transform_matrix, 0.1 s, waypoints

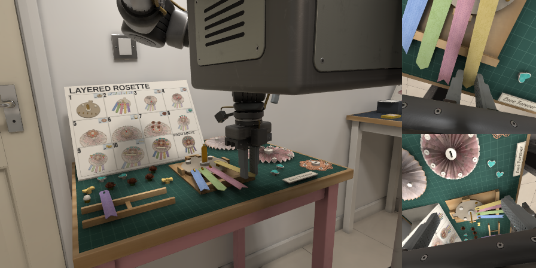R 466 -198 203, -1 31 -95, -100 -3 0, 110. L 322 -48 41, 0 0 -100, 14 -99 0, 21. Base. Camera -167 301 279, 89 -41 -22, -43 -90 -5
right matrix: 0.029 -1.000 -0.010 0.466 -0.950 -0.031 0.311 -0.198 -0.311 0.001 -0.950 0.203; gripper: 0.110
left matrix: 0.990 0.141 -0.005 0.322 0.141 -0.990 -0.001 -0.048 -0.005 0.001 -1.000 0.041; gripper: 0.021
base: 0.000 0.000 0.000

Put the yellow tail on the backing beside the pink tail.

right matrix: 0.034 -0.999 -0.014 0.466 -0.950 -0.037 0.310 -0.197 -0.311 0.003 -0.950 0.203
left matrix: 0.992 0.126 -0.007 0.323 0.126 -0.992 0.002 -0.048 -0.007 -0.003 -1.000 0.039; gripper: 0.011
base: 0.001 0.000 -0.001
